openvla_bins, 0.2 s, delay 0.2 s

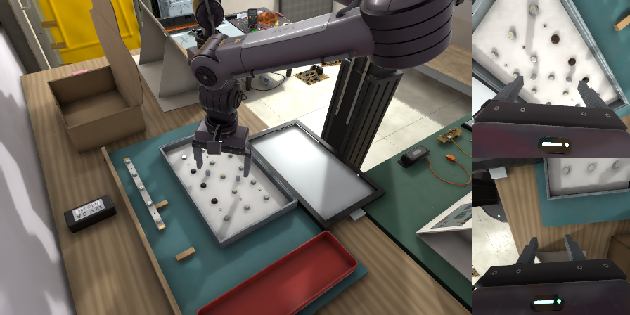R -71 -203 865, -2 70 71, -85 36 -38, 52. L -33 23 733, -2 70 71, -97 -17 15, 106. Base. Camera 593, 2 -70 -71

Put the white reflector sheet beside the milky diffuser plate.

128 128 128 128 128 128 121 128 132 132 128 128 128 246 128 128 128
